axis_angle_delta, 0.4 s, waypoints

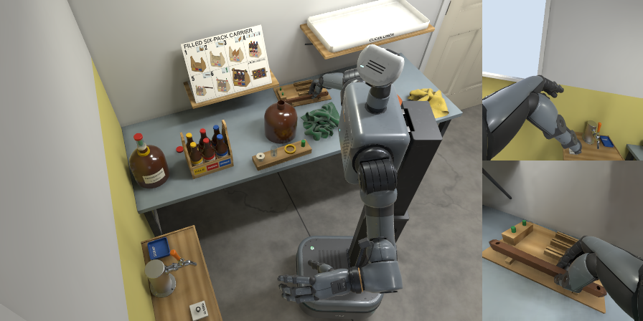R 150 -785 40, 34 8 -94, 27 -96 1, 8, tips 17 33 123, 24 57 125, 6 58 124, -13 40 60. L 312 513 554, 70 -46 -55, -69 -64 -34, 96, tips 17 13 122, 29 -106 123, 6 -107 125, -18 -107 121. Base. Camera 385 951 1565, 8 -63 -77, -100 -5 -6

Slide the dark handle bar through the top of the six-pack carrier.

right position: 0.0 0.0 2.3; rotation: -0.90 -0.44 0.00 1.3; gripper: 0.0; thumb: 0.3 2.5 -1.0; index: -0.1 -1.5 -0.6; middle: 0.0 -1.1 -0.5; ring: 0.0 0.1 -0.3
left position: 0.0 0.0 0.0
base: 0.0 0.0 0.0
